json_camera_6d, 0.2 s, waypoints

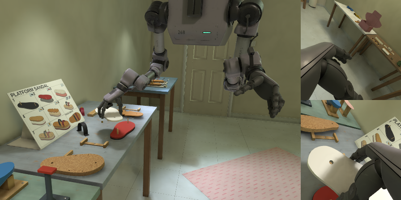R -202 77 1203, -6 97 25, -88 7 -47, 89, tips 15 -3 124, 25 99 125, 5 103 125, -12 43 55, -28 40 51. L 324 0 710, -66 58 -48, -74 -38 56, 96, tips 15 12 123, 26 -105 124, 5 -106 125, -16 -106 122, -40 -102 103. Base. Camera 526, 3 -97 -26
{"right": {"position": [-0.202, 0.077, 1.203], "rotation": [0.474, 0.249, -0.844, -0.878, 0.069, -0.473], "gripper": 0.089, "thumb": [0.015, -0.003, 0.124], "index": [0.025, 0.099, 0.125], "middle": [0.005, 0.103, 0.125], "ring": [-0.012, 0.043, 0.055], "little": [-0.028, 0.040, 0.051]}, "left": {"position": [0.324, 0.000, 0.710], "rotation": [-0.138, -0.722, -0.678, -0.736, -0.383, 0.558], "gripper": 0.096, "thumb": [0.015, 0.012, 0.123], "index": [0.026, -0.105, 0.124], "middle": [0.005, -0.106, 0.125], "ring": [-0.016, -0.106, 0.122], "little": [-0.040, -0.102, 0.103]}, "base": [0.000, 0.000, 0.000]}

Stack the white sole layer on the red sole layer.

{"right": {"position": [-0.191, 0.074, 1.224], "rotation": [0.322, 0.262, -0.910, -0.945, 0.028, -0.327], "gripper": 0.074, "thumb": [0.018, 0.035, 0.123], "index": [0.023, 0.077, 0.127], "middle": [0.005, 0.083, 0.125], "ring": [-0.012, 0.043, 0.055], "little": [-0.028, 0.040, 0.051]}, "left": {"position": [0.324, 0.000, 0.710], "rotation": [-0.138, -0.723, -0.677, -0.736, -0.383, 0.558], "gripper": 0.096, "thumb": [0.015, 0.012, 0.123], "index": [0.026, -0.105, 0.124], "middle": [0.005, -0.106, 0.125], "ring": [-0.016, -0.106, 0.122], "little": [-0.040, -0.102, 0.103]}, "base": [0.000, 0.000, 0.000]}
